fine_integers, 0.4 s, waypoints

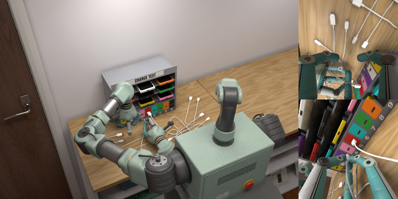R 563 41 57, 100 0 -10, -10 0 -100, 2, tips 0 -13 145, 5 5 144, -4 5 145. L 535 151 90, 0 -1 -100, 70 71 0, 48, tips 0 32 133, 28 -16 133, -28 -16 133. Base. Camera -544 495 1253, 69 -30 -66, -42 -91 -3
56333,4065,5681,-12778,12873,-11621,215,0,-1294,14517,539,533,14447,-409,531,14484,53501,15096,8978,11908,29044,-70,4797,0,3179,13268,2804,-1566,13308,-2776,-1601,13279,0,0,0

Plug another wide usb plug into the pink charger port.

58239,3842,4898,-12925,12927,-11466,4629,0,2163,11949,-3027,-1729,10267,3232,-1839,10106,53415,15299,8823,11292,29295,-52,4766,0,3123,13270,2801,-1564,13224,-2841,-1632,13297,16,3,2
